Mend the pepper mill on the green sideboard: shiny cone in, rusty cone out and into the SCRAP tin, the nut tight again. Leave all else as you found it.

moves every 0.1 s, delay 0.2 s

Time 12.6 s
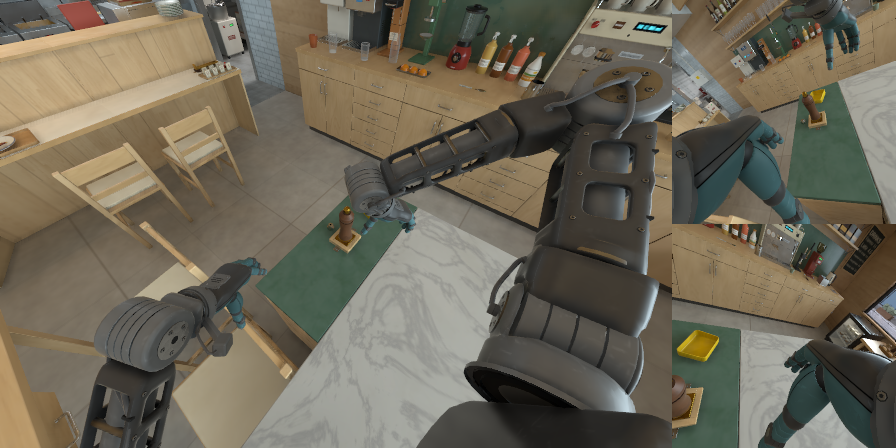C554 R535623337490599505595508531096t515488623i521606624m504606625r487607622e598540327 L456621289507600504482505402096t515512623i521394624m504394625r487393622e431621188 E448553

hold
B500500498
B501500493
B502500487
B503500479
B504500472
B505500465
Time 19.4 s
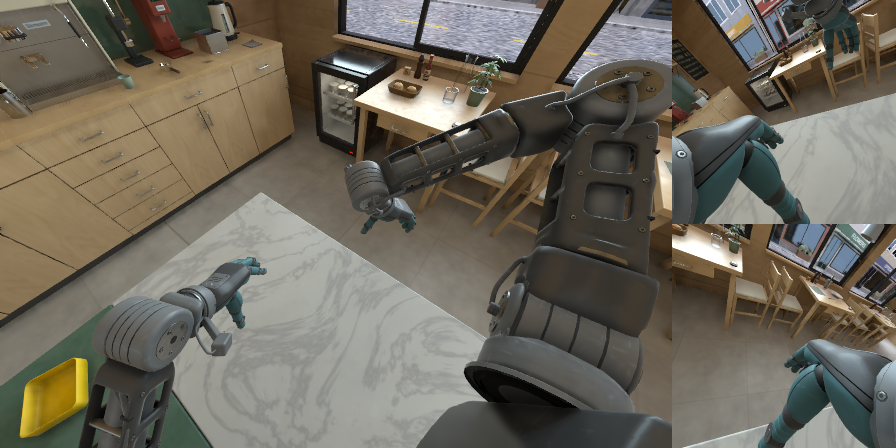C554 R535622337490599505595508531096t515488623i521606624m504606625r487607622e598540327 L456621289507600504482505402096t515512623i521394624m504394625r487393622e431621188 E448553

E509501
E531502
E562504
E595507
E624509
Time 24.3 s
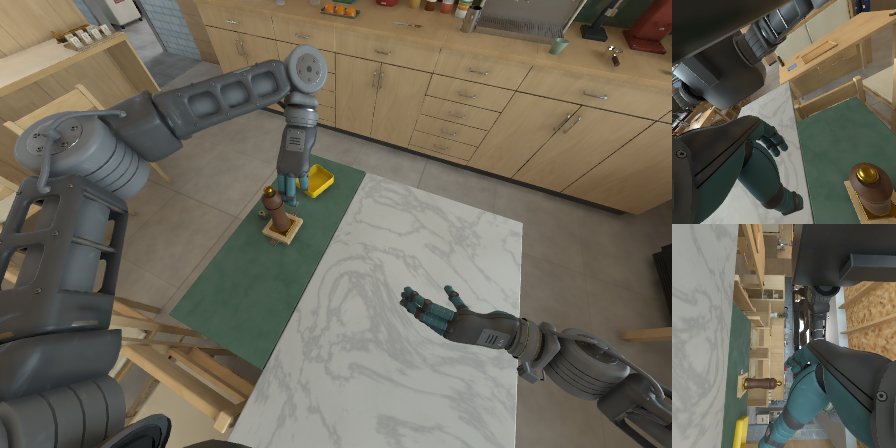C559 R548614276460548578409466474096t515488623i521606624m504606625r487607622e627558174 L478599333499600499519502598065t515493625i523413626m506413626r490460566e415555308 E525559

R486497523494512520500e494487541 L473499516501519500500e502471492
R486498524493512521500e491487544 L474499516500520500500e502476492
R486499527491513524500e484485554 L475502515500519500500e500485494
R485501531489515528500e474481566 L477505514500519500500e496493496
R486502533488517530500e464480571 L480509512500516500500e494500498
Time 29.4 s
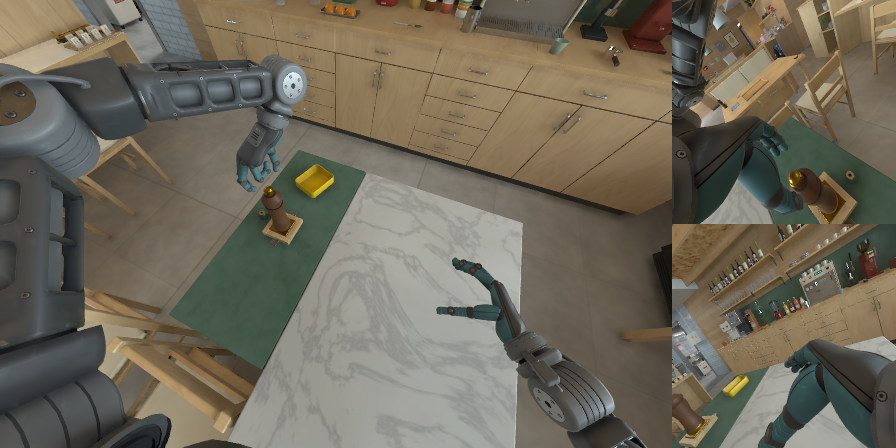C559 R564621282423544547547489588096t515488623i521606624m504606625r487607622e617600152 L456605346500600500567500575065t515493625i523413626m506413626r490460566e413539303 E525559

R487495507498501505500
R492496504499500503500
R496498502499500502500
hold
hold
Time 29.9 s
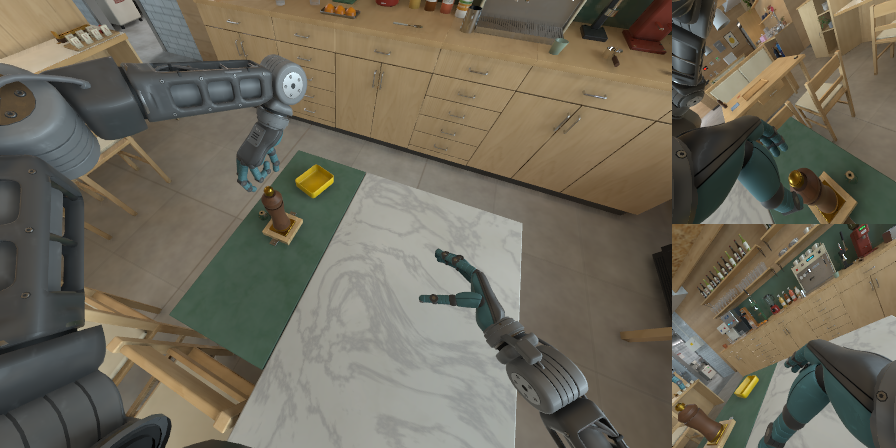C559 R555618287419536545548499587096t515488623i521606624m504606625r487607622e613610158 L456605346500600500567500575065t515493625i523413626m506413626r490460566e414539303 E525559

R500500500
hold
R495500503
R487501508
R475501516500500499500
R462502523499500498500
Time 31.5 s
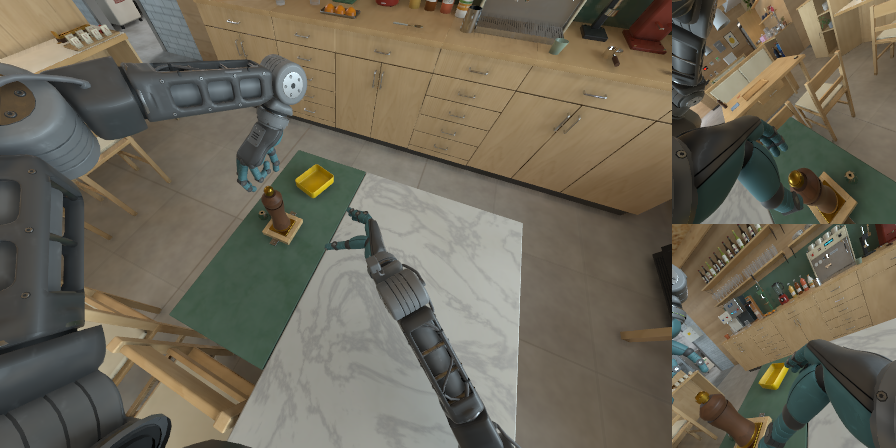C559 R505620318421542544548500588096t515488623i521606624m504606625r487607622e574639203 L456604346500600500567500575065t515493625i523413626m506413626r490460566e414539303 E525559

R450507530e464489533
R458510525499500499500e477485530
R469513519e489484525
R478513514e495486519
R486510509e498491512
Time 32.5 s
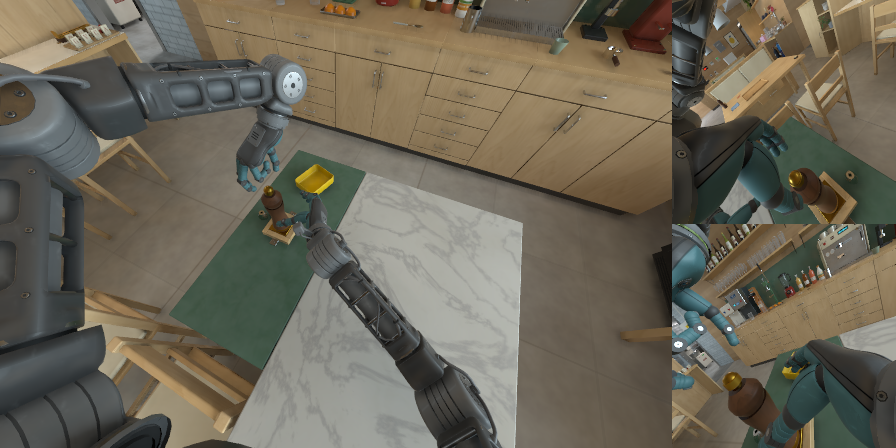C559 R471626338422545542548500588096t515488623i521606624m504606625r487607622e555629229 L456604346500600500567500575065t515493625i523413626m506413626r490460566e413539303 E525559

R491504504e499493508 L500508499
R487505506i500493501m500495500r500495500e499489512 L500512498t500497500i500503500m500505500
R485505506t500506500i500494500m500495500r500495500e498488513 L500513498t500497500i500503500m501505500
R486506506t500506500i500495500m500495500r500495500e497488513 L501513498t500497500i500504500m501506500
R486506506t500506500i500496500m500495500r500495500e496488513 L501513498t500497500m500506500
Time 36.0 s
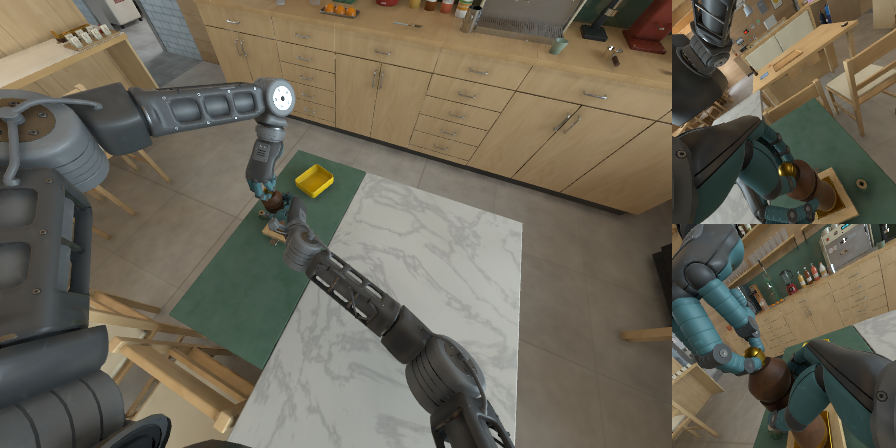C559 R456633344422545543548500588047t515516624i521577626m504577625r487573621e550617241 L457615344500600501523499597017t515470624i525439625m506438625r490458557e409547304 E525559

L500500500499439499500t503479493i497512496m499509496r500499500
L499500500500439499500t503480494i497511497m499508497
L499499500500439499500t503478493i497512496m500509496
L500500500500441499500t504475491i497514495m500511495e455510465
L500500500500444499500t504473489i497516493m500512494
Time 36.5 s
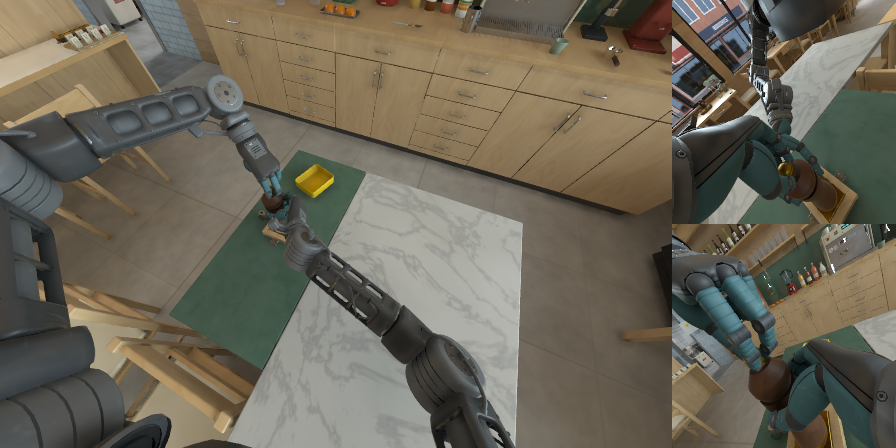C559 R456633344422545543548500588047t515516624i521577626m504577625r487573621e550617241 L457615344500600501424499565016t515470624i524439626m506438625r490457556e388554296 E525559

L500499500500448499500i497516494
L500499500500453499500
L500499500500457499500t504474490
L501499500500464499500
L501499500500480499500
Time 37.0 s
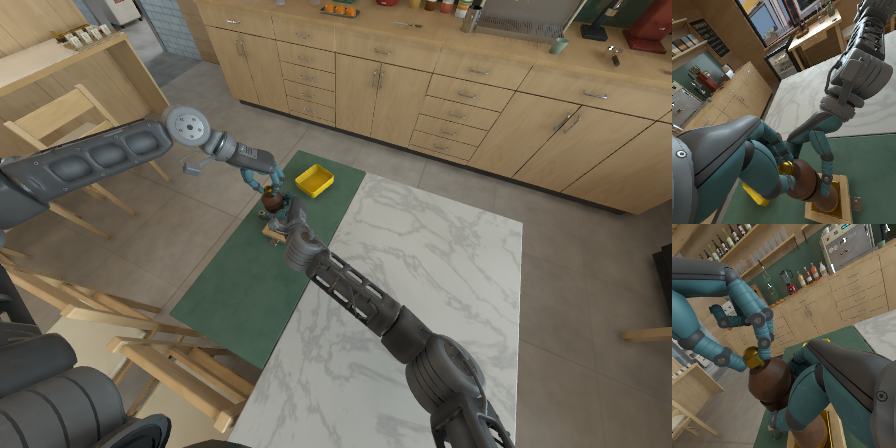C559 R456633344422545543548500588047t515516624i521577626m504577625r487573621e550617241 L457615344500600501403500476016t515469624i525439626m506438625r490457556e370561279 E525559

Lt504475491
L500499500500499500500t504482494i497512496m500509496
hold
hold
L500499500500483500500
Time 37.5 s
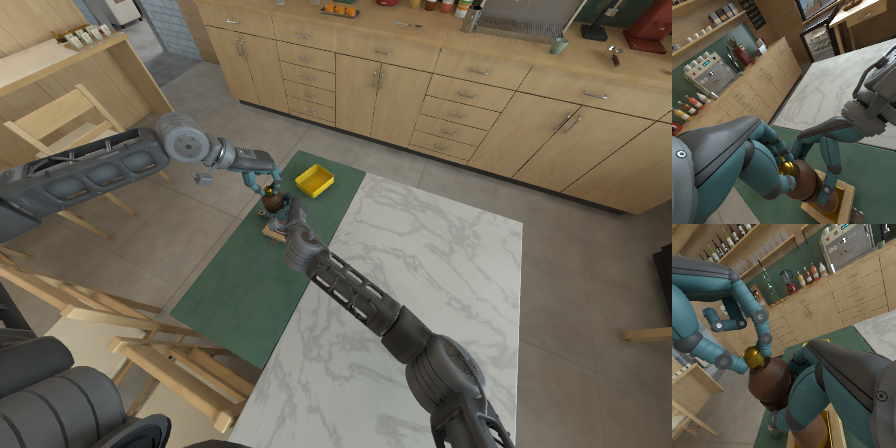C559 R456633344422545543548500588047t515516624i521577626m504577625r487573621e550617241 L457615344500600501412501452016t515470624i525439626m506438625r490457556e366564275 E525559

L500500500499467500500
L500500500500459499500t504480493i496513495
L500499500500457500500t504477492i496514495m499511496
L501499500500456500500t504474491i496516494m499512495
L501500500500453500500t504473489m499513494
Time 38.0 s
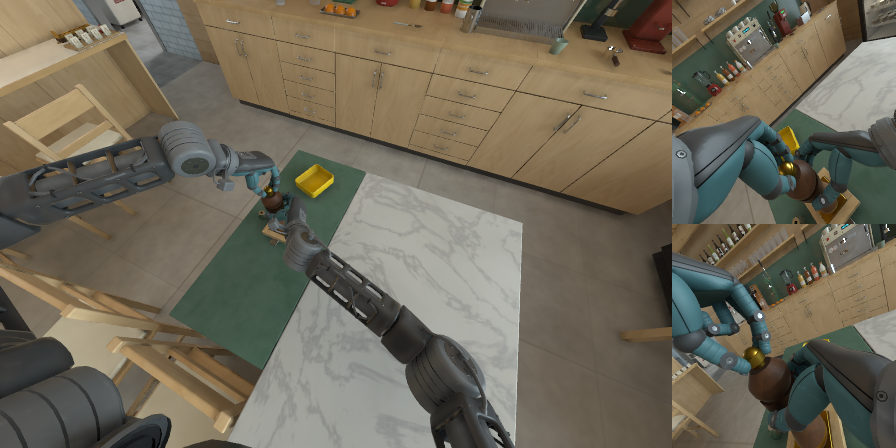C559 R456633344422545543548500588047t515516624i521577626m504577625r487573621e550617241 L457615344500600500443501418016t515470624i524439626m506438625r490457556e366565274 E525559

L500500500500449499500t504473490e525488529
L500499500500446499500
L500499500499445500500
L500500500499445500500e545479535
L500500500499445500500
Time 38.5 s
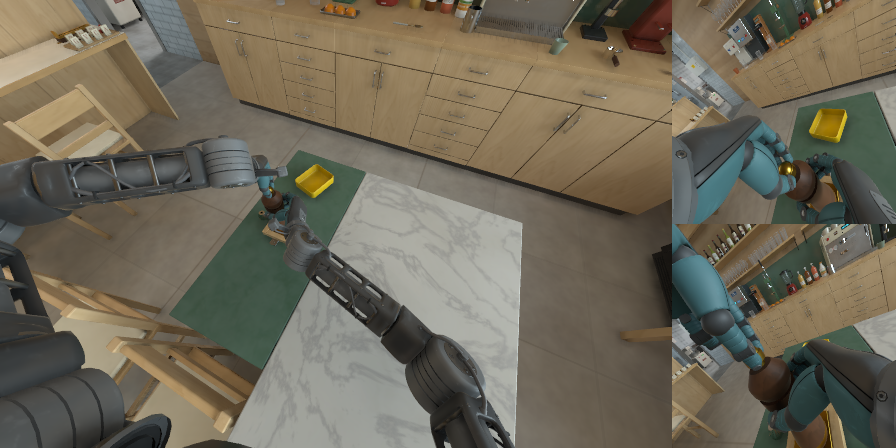C559 R456633344422545543548500588047t515516624i521577626m504577625r487573621e550617241 L457615344501600501528500404016t515469624i524439626m505438625r490457556e375559286 E525559

L500500500499445500500
L500500499499446500500e542491522
L500500499499446500500e540482516
L500500499499448500500e535480511
L500499500499465500500
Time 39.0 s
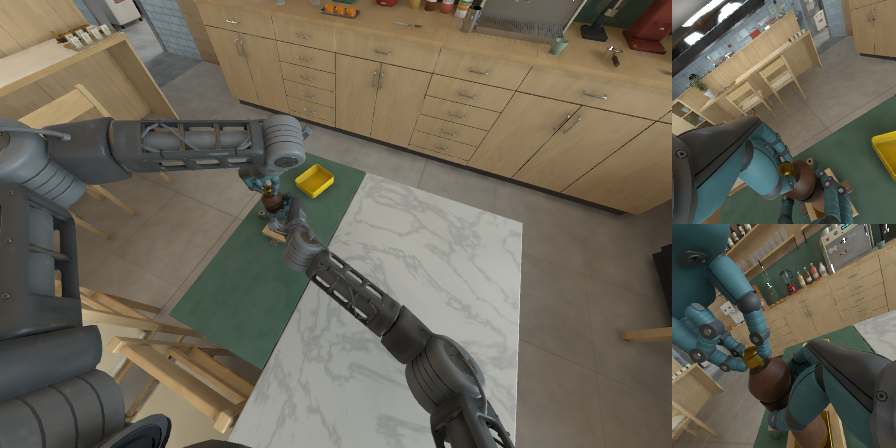C559 R456633344422545543548500588047t515516624i521577626m504577625r487573621e550617241 L457615344501600501595500470016t516469624i524439626m505439625r490457556e397553300 E525559

L500499500500486500500
Lt502476491m501511495
Lt501482494i498513496m501508497
Lt501485495i498510496m501506497
L500500499t500494499i499504499m500503499
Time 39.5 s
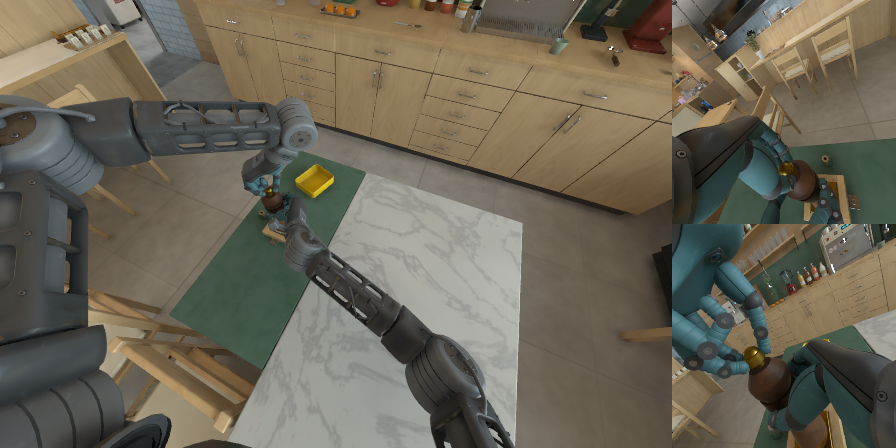C559 R456633344422545543548500588047t515516624i521577626m504577625r487573621e550617241 L457615344500600501599500511016t516470624i524439626m505439625r490457556e406548303 E525559

L500500499500501500500t500501500i500499500m499500500
L500500499500502500500t500502500i500497500m499497500
L500500499500502500500t500504500i500495500m499495500
L500500500500505500500t500508500i499490499m500490500r500502504
L500500500500511500500t499506500m501493500r500503506
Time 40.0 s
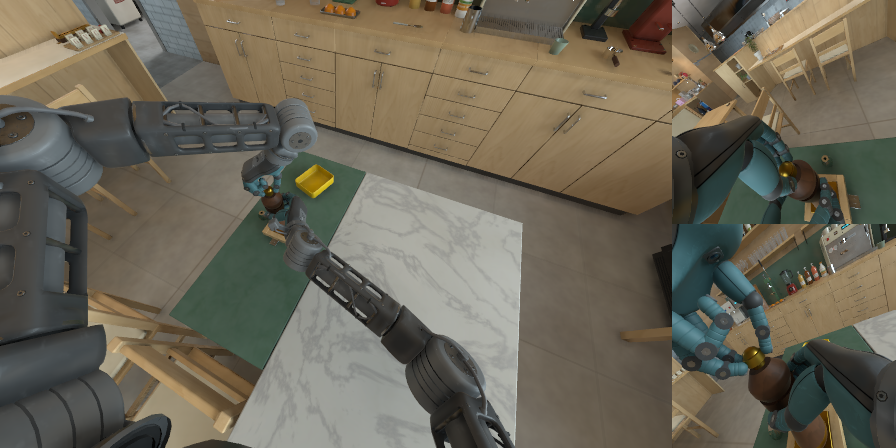C559 R456633344422545543548500588047t515516624i521577626m504577625r487573621e550617241 L457615344500600501600500509021t516472624i524436626m505436625r490457556e406548303 E525559

L500500500500527500500t499503500i500496500r500503507e488496494
L500500500500545500500r500501506
L500500500500555501500e466498483
L500500500500557501500i500501500
L501500500500557500500r500500501
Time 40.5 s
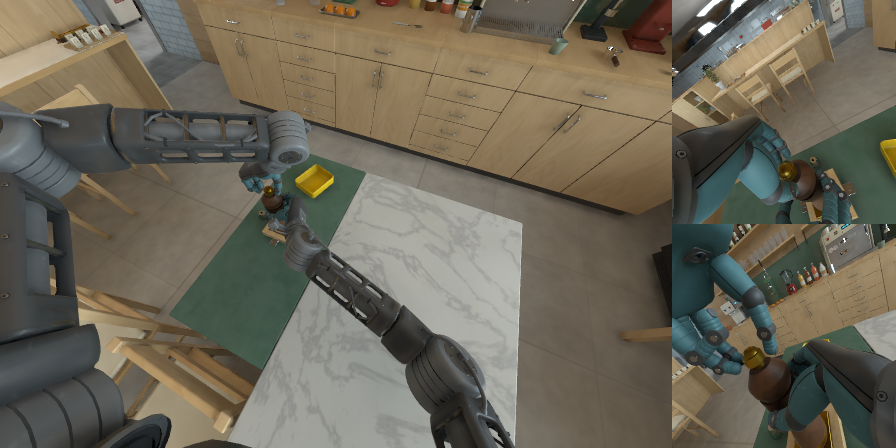C559 R456633344422545543548500588047t515516624i521577626m504577625r487573621e550617241 L457615344501600500592500462035t515478624i524428626m506429625r490460564e400547301 E525559

Rt500516497i499490498r501497500 L500500499500557500500
L499500499501557501500
L499500500501556501500
L499500501501552500500
L499500501500548500500
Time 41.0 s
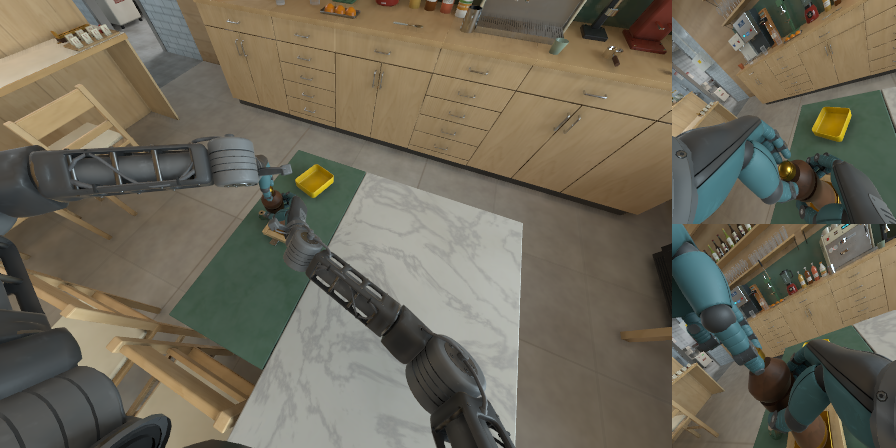C559 R456633344422545543548500588047t515515624i521577625m504576625r488573622e550617241 L457615344500600500524500403035t515478624i524428626m506429625r490460566e377554287 E525559

L499500501500545500500
L499500501500543500500
L500500501500542500500
L500500501500541500500
L500500501500541500500
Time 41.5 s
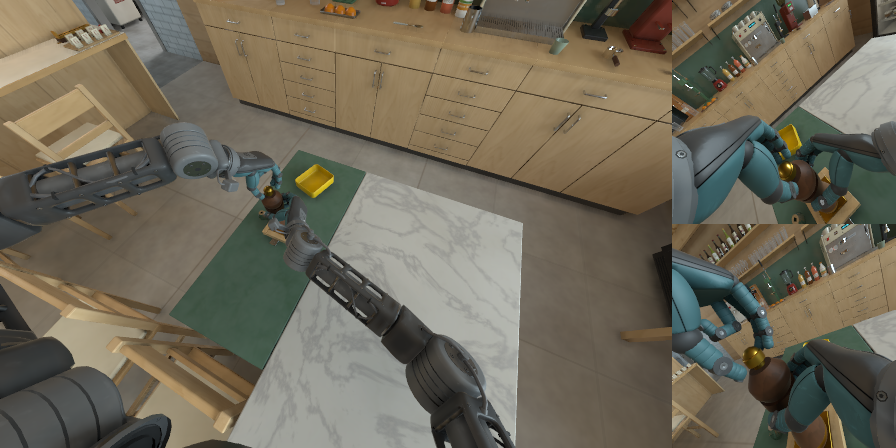C559 R456633344422546543548500588047t515515624i521577625m504576625r488573622e550617241 L457615344500600501435500424035t515478624i524428626m506429625r490460566e366564274 E525559

L499500500500541500500
L499500500500543501500
L500500500500546501500
L501500500500549500500
L501500500500553500500
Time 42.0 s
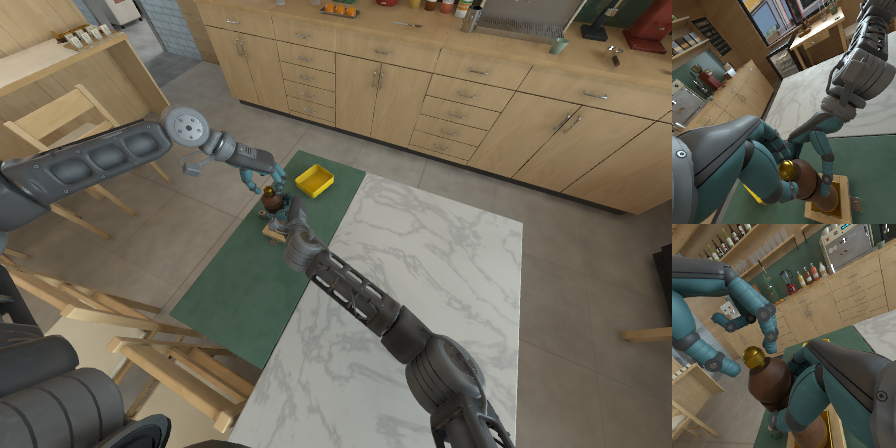C559 R456633344422546543548500588047t515515624i521577625m504576625r488573622e550617241 L456615344500600500401500490035t515478624i524428626m506429625r490460566e369563279 E525559

L501501500500556501500
L501501500500558501500
L500500500500558501500e544492529
L500500500500557501500e544490525
L500500500501557501500
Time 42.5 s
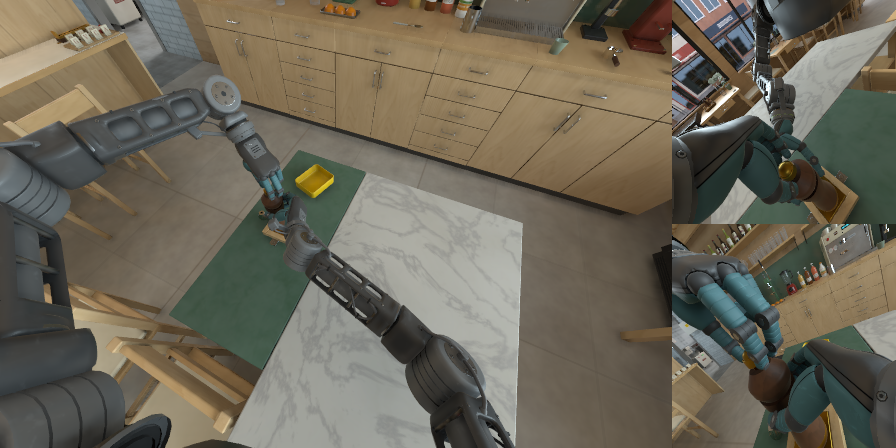C559 R456633344422546543548500588047t515515624i521577625m504576625r488573622e550617241 L457615344501600500437500577035t515478624i524428626m506429625r490460566e387559295 E525559

L500501500501558501500e536491515
L499501500501558502500
L499499500501557502500
L499500500501547502500e513491503
L500500500501525501500
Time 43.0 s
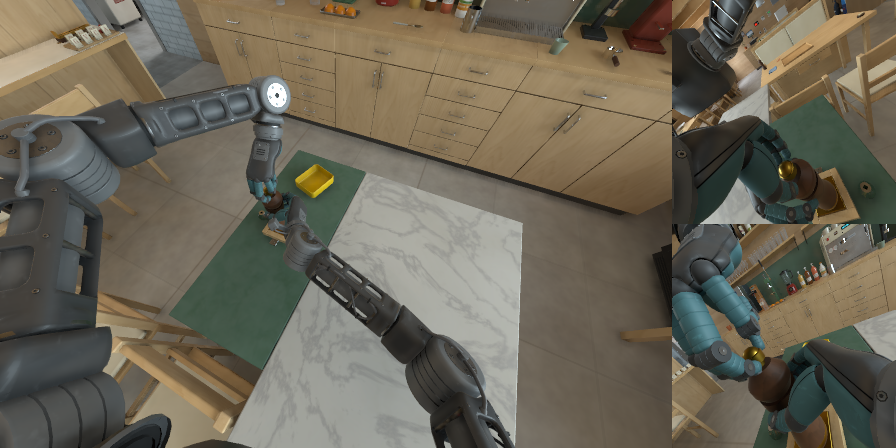C559 R456633344422546543548500588047t515515624i521577625m504576625r488573622e550617241 L457615344501600500534500594035t515478624i524428626m506429625r490460566e406555305 E525559

hold
L499500501500501500500
hold
L500500500
Lt500495500i500506500m500510500
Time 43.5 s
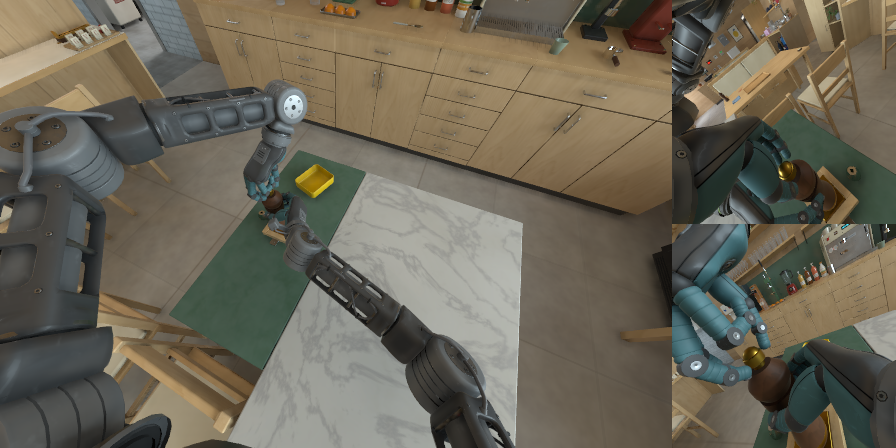C559 R456633344422546543548500588047t515515624i521577625m504576625r488573622e550617241 L457615344500600500563500578035t515478624i524428626m506429625r490460566e409552306 E525559

hold
Lt500495500i500507500m500505500
Lt500495500i500505500
Lt500495500
Lt500499500m500501500
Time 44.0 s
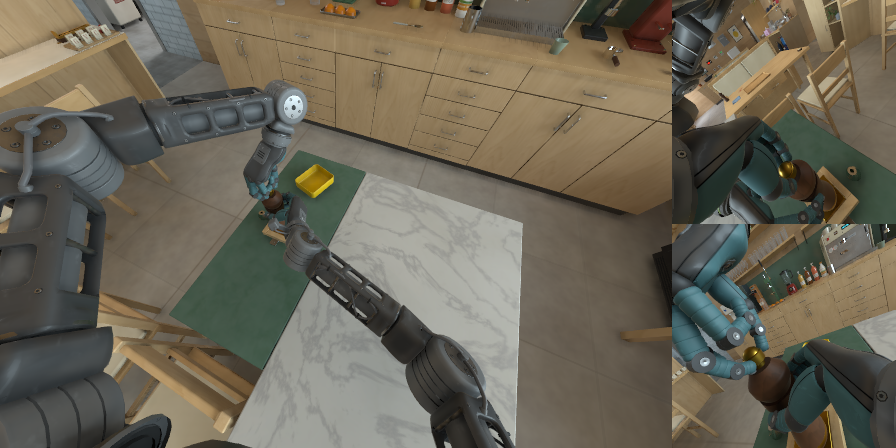C559 R456633344422546543548500588047t515515624i521577625m504576625r488573622e550617241 L457615344500600500563500578022t515473624i524435626m506436625r490460566e409552306 E525559

Lt501493498i499505498m500504499r500500499
Lt501486495i499509497m500508497r500500497
Lt502481493i498511496m500509496
Lr500500497
L500500500500489500500t501487497i499508498m500506498r500500497
L500500500500467500500
L500500500500449500500r500500497e486506496
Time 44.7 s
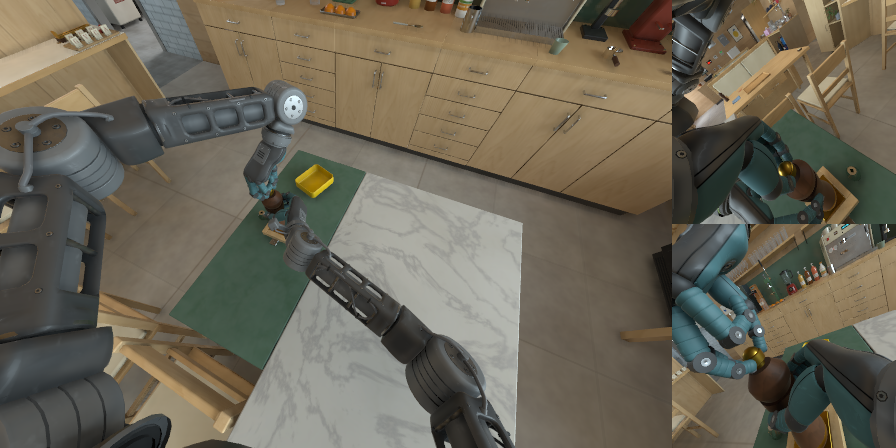C559 R456633344422546543548500588047t515515624i521577625m504576625r488573622e550617241 L457615344500600500562500579017t515470624i524438625m506438625r490460562e409552306 E525559

L500500500500443499500r500499497
Rt501517497m501496499r500497499 L500500500500442499500t503485495i498508497m500507497e470503488
L500500500500442499500t503487496m500506498r500499498
L500500500500442499500t503486496r500499498
L500500500500442499500t503484495i498510497m499508497e455507473
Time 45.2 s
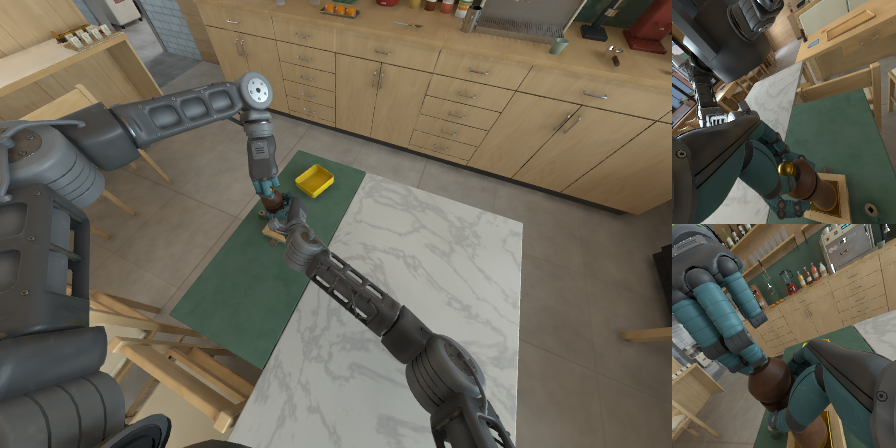C559 R456633344422546543548500588047t515515624i521577625m504576625r488573622e550617241 L457615344500600501474499597017t514470624i525438625m506438625r490459558e400555303 E525559

L500500500499442499500t502481494i498511497m499509497r500499499
L500500500500442499500r500499499
L500499500500444499500m500508497
L500499500500448499500t503482494
L500499500500452498500
